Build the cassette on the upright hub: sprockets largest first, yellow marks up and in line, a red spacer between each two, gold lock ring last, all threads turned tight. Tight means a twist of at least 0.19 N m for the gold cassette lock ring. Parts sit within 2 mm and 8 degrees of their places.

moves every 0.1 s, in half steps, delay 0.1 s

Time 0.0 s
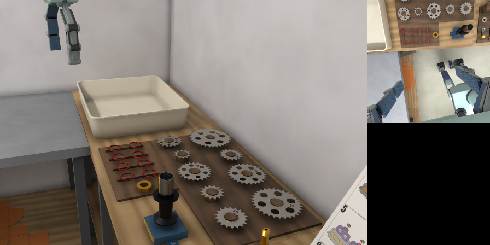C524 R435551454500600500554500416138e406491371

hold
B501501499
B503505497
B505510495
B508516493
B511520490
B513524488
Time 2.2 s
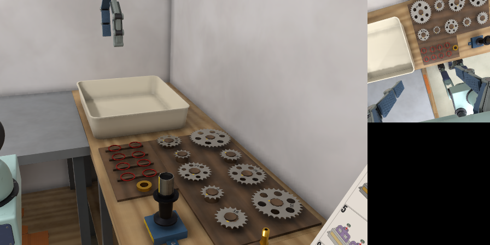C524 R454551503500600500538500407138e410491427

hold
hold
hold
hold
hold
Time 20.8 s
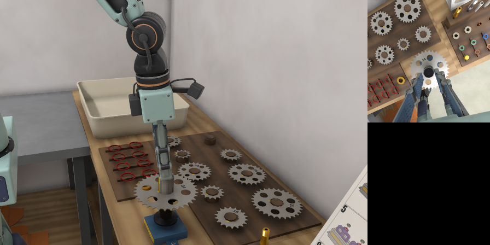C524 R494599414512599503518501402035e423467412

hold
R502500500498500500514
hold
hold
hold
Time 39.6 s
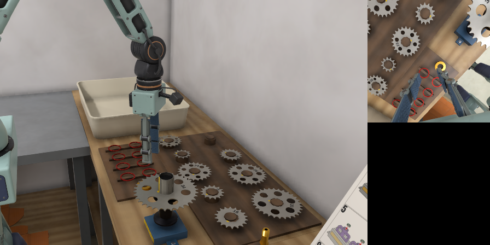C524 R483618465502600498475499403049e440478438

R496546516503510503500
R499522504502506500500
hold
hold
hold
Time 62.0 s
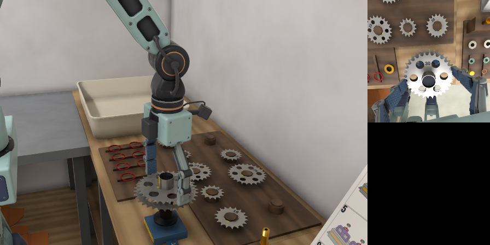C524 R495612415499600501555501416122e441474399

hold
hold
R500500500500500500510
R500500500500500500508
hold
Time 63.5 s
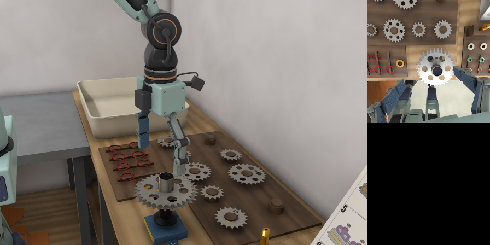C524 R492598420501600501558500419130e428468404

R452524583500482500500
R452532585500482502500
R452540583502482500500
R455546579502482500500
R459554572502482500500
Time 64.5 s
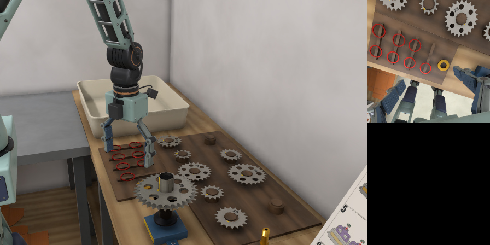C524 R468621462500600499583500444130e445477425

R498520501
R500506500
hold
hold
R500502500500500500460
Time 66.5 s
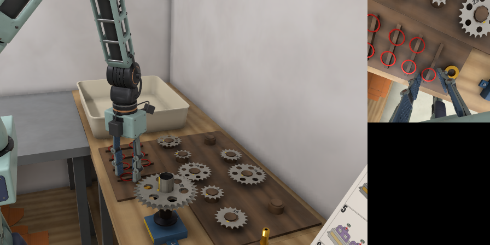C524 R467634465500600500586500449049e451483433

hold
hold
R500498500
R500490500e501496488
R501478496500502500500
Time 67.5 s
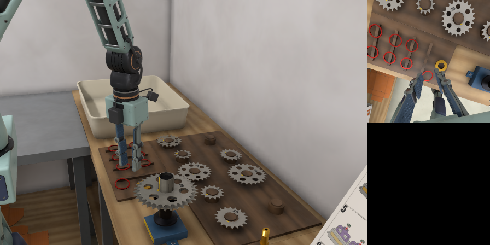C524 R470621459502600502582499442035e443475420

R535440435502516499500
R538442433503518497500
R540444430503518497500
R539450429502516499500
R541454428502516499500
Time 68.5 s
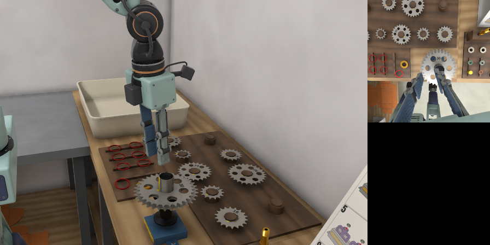C524 R491594420509599507559500419035e421466403

R509524482500508498500
R501516496
hold
hold
hold
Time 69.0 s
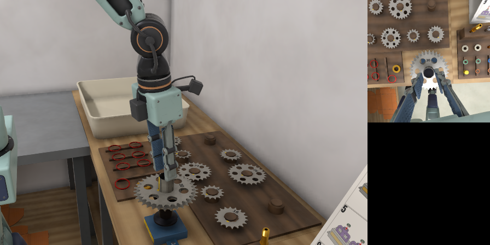C524 R495599414510599507554500416035e425467400

R500500500500500500514
hold
hold
hold
hold
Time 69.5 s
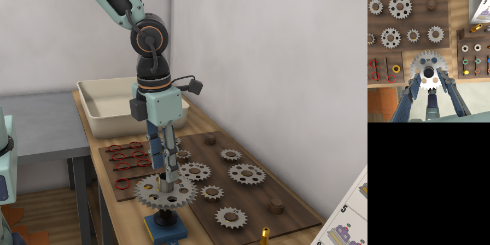C524 R495599414511599507554500416049e425467400

hold
R500494502500502500500
R497486503500506502500
R487484517497518503500
R469488542496536507500
R453498562498550510500
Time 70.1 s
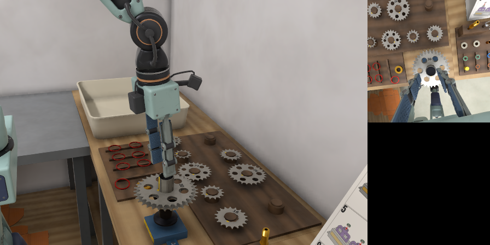C524 R492596417509599505545500411049e423466402

R449510570499556510500
R449522572501558513500
R449530572500560515500
R449538572503562513500e534510511
R452544568505560512500e537514509
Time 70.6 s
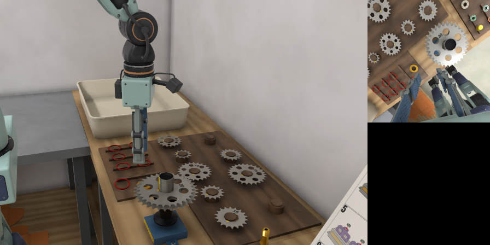C524 R478601437499600501492501400049e423466410

R455550563507562512500e544518515
R458560560509562513500
R465568549510560511500
R474578539510560509500
R483570527509552506500
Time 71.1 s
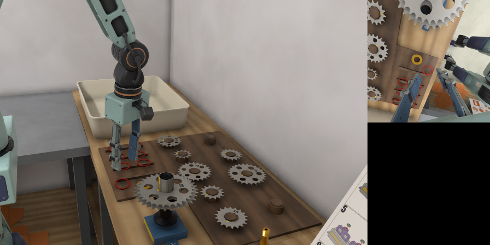C524 R467617452491599510438502422049e437472415

R490554514507538504500
R499532504506522501500
R500512500
hold
hold
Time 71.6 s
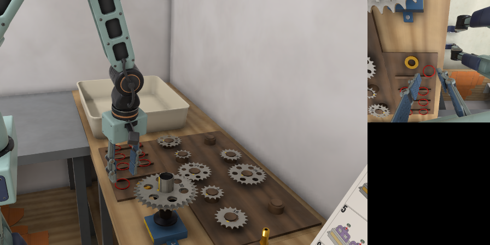C524 R465628455492598517420503440049e448478417

hold
R500504500
R498510500498500500500
R498518501
R497524503
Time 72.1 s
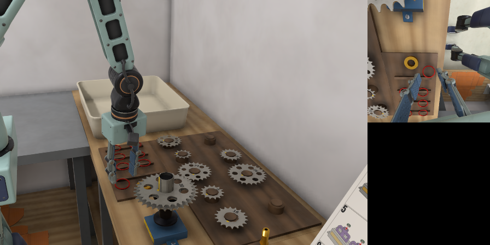C524 R465629455492598516420503439049e448478418

R499526504
R497526505
R499516504
hold
hold
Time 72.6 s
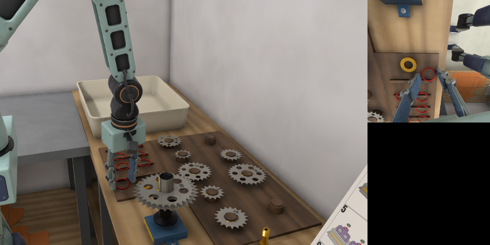C524 R464635456492598516420503439049e453483421

R500502500500500500486
hold
hold
hold
hold
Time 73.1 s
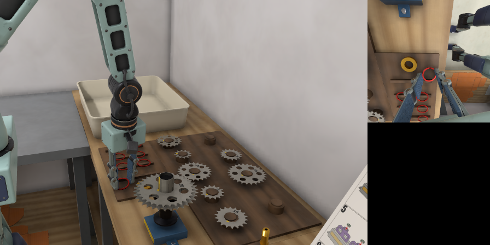C524 R464635456492598516420504440036e453482421

hold
R498502500500500502513
hold
R498502500500500500500
R500500500
hold
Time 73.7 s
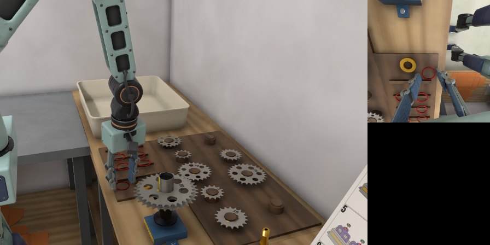C524 R464635456491598516420503440048e454483421

hold
R502492500
R502480499
R501470494
R502468492
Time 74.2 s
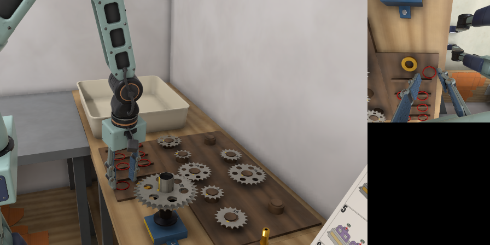C524 R465633456492598516420503439049e452481420

R501476496
hold
R500498500
hold
hold
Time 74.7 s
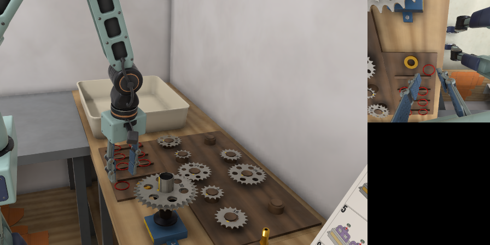C524 R465628455492598516420503440049e447478418

R500500500498488500500
R500500500497474497500
R500498500495458495500
R500496502494442492500
R500496502494434492500
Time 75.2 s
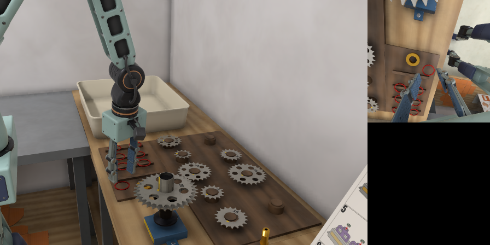C524 R465627455491599511438503421049e447478419

R500498502494436492500
R500498502494434490500e495498511
R500498502497436489500
R498498501499436489500
R498498501499434489500
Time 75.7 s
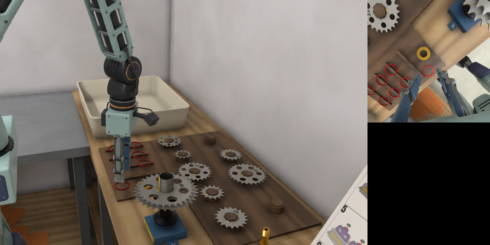C524 R465627456496600503490502401049e445477423

R500498502501436490500
R500498502502436490500
R499498504504436491500
R499500504504434491500
R499502504506434491500
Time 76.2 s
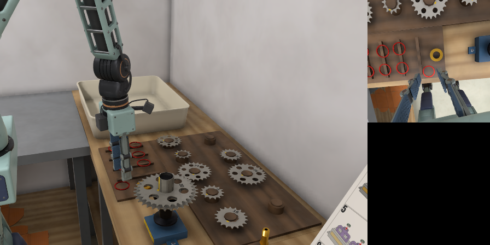C524 R464626456504600505556502417049e443475423

R500502502506436491500
R500502502508436494500
R500504502508434494500
R500506500509436496500
R498504501509436496500e540526422
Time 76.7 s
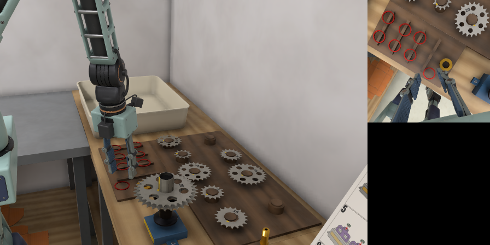C524 R464627457506599514592500461049e445476417

R500504500511438499500e543534410
R500504500508446500500
R500502500506462500500
R500500500504478499500
R500500500502490500500
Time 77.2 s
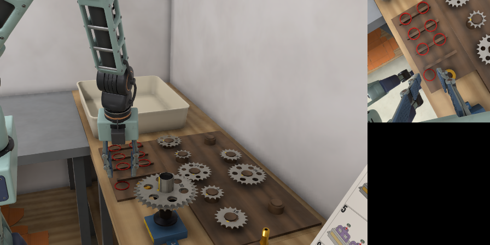C524 R464628457497597524599500514049e454484397

R500502500
hold
hold
R500502502500510500500
R499504504500520500500
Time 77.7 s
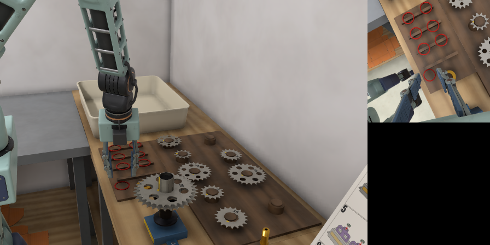C524 R464628457496597524599500515049e456485395

R499504504500522500500
R501506504500522500500
R501516502
R500526500500504500500
R500530500
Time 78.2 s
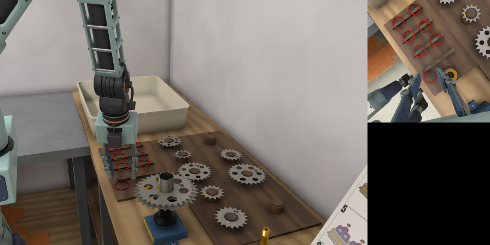C524 R464631458500597524600500499049e454482406

R500528500
R500518500
hold
hold
R502504500500500500490
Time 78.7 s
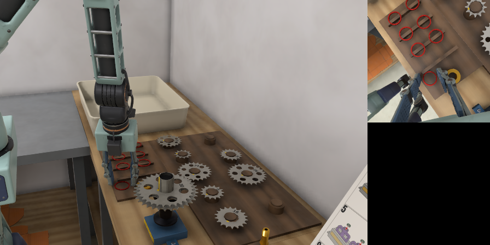C524 R463635458500597525600500499049e455483416

R502504500500500500490
R502504500500500500490
R506504500500500498494
hold
hold
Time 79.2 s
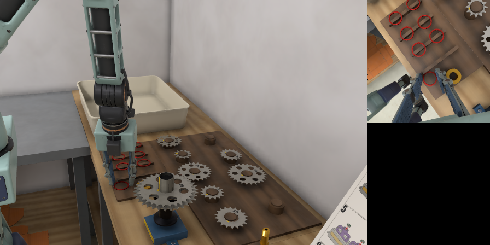C524 R463635458500597525600500499040e455483416

hold
hold
R504494501498500500500
R504478499498502500500
R505448495500508498500
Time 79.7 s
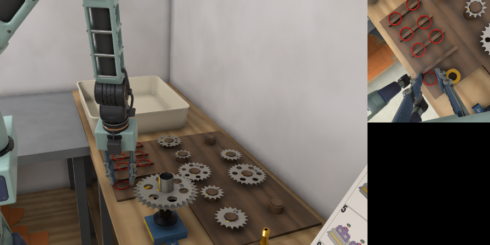C524 R463635458500597524600500499040e455483415

R505426489502516499500
R517416473504526501500e434468395
R532418456506538501500e415466411
R541422442508544502500e405464435
R546430433508544500500e405468459
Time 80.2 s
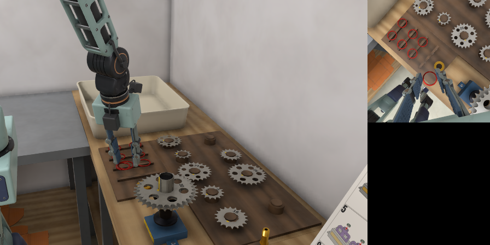C524 R469613451508596526597499474040e439474393

R554438427506544500500e415476470
R559444422504546499500e428484476
R559454420505546497500e442490483
R562460417505546497500
R562472419503544497500
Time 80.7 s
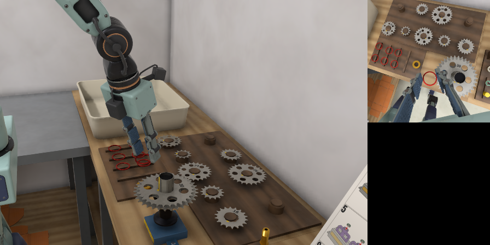C524 R484598430520595525577501436040e417468384

R560486418503544497500
R544506441501534496500
R522518469501520496500
R511516488499510496500
hold
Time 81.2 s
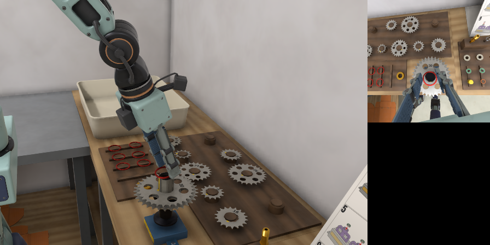C524 R496597415529593521555501416040e416469383

hold
R500504502
R500508502500500502500
hold
R502502500
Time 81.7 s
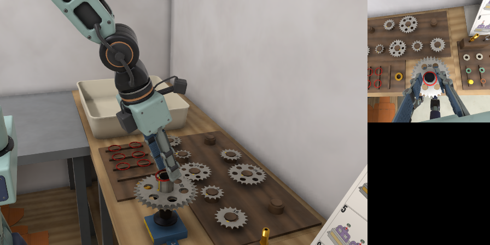C524 R496599415529594519554500416040e418469384

R504500501
R503500503
R501504502500500502500
R502506500497500503500
R502510500494500509500
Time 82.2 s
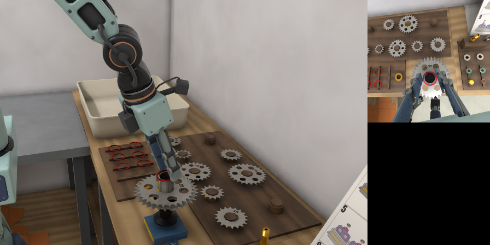C524 R496599416528594519554501416040e419469384

R502516500490502514500
R500526500493500513500
R498534500496500507500
R499528498
R498516500
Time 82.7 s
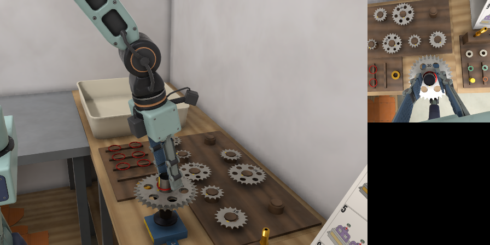C524 R497606416520597514554501416040e428471386

R498506500498500501500
hold
hold
R499502498500500500540
R499502498500500500540
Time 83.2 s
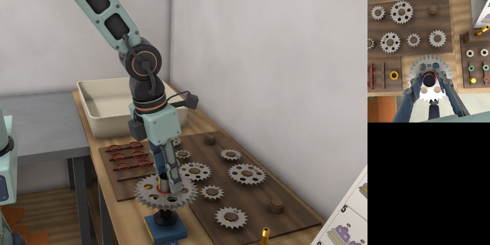C524 R497607416520597513554500416040e430472387

R500500500500500500540
R500498500500500500540
R500498500500500500540
R500500500500500500540
R502500500500500500527
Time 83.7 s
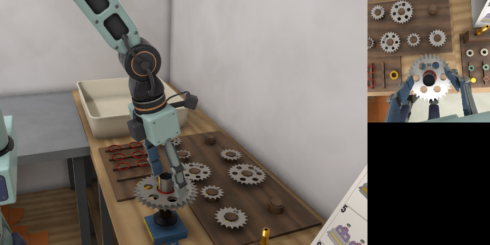C524 R497607416520597513554500416097e430472387

hold
R500500500
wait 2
R500496500
R498492500
R498484500
